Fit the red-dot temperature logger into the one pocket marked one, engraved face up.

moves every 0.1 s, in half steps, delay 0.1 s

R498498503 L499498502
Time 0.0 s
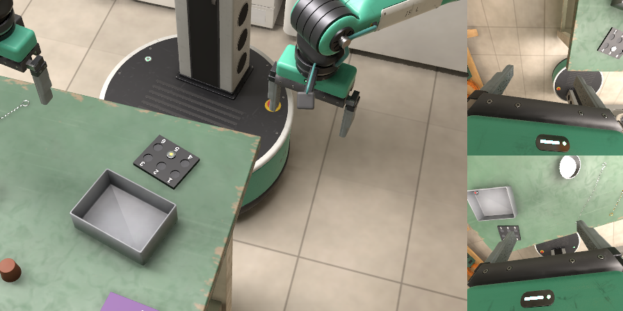C556 R414726434500600501409499542110e359684508 L531736426500600501410500543110e605694482

L489500498
L474504493
L454510483500502500500
L435516476500502500489
R501498503 L420520469498502499500
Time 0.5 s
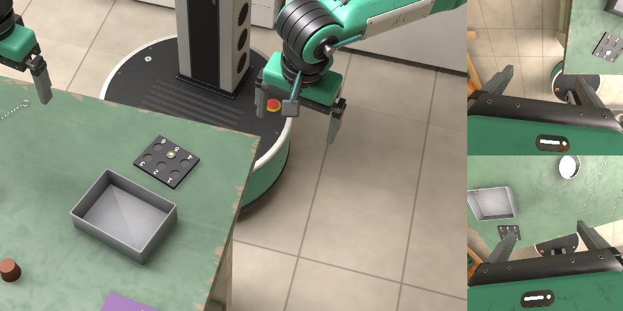C556 R414726434500600501409499542110e359684508 L524738423500600501410499544101e601695477

R501498503 L413520465498502499484
L409522465500504500500
L407522464499504502484
L409522465497502501500e422512444
L409524465497502501484
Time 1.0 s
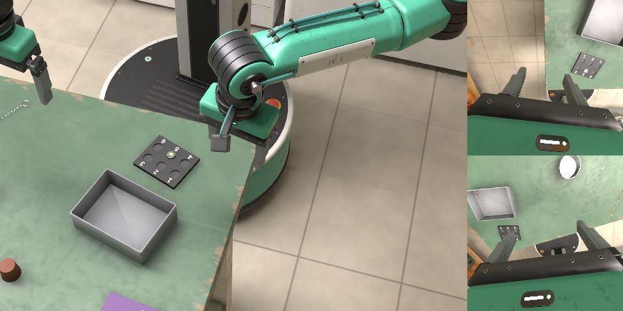C556 R414726434500600501409499542110e359684508 L500745412500600501411499546067e582700460

L409524465
L409530465500504500484
L412536464
L413540465497502501494
L420542469497502501500
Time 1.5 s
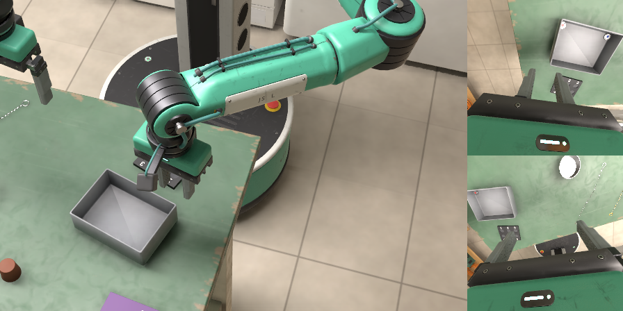C556 R414726434500600501409499542110e359684508 L475754402500600501412500548029e559704447

L430546473497504501500
L444544477
L458540484
L473532490
L484520495
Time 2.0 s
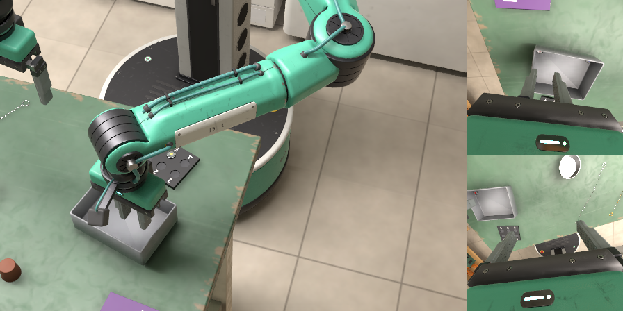C556 R414726434500600501409499542110e359684508 L460766395500600500413500550029e541710443

L494508499
L496500502500502500500
L498498503
Le491496499
hold
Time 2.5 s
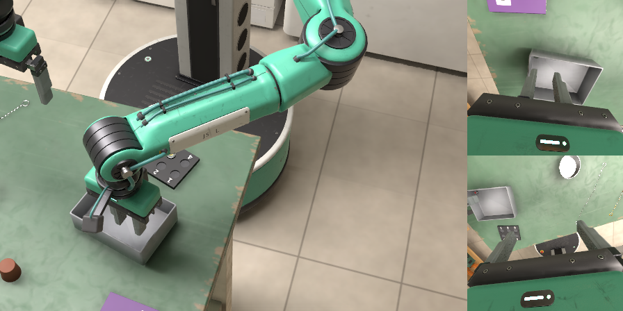C556 R414726434500600501409499542110e359684508 L458768394500600500414500551029e538711443

hold
L496508502
L493520500
L493532500
L496542500
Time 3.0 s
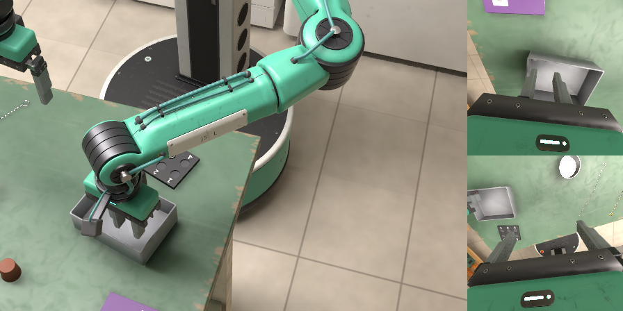C556 R414726434500600501409499542110e359684508 L457771394500600500414500551029e537712443

L498542499
L498538499
L500530500
L500522500
L500516500
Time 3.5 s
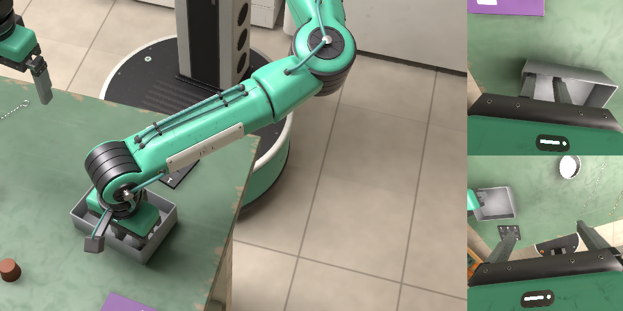C556 R414726434500600501409499542110e359684508 L457782393500600500414500551029e535717444

L500508500
L501502503
hold
hold
L499498502
hold
